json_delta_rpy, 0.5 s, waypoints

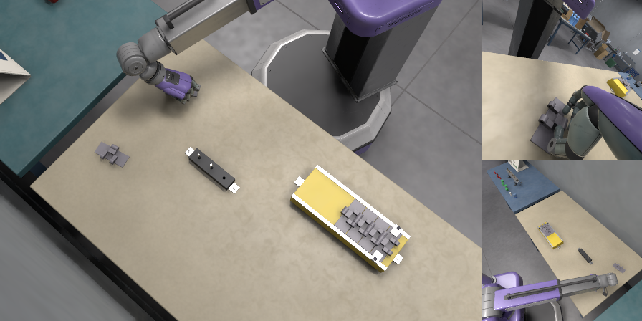R 620 56 8, 3 -2 -100, -84 54 -3, 10, tips 18 27 104, 17 68 105, 7 36 86, -9 31 78, -18 32 70. Base. Camera 801 751 1426, -16 -29 -95, -88 47 1

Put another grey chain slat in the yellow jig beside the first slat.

{"arm": {"position": {"x": -0.1, "y": 0.3, "z": -7.8}, "rotation": {"roll": 0.2, "pitch": 0.3, "yaw": -0.1}, "thumb": {"thumb_x": -0.1, "thumb_y": 1.0, "thumb_z": 0.2}, "index": {"index_x": -0.4, "index_y": -0.5, "index_z": -0.2}, "middle": {"middle_x": -0.1, "middle_y": -0.1, "middle_z": -0.1}, "ring": {"ring_x": -0.1, "ring_y": -0.1, "ring_z": -1.3}, "little": {"little_x": 0.4, "little_y": 0.2, "little_z": 0.6}}, "base": {"forward": 0.1, "left": -0.2, "turn_left": 0.0}}
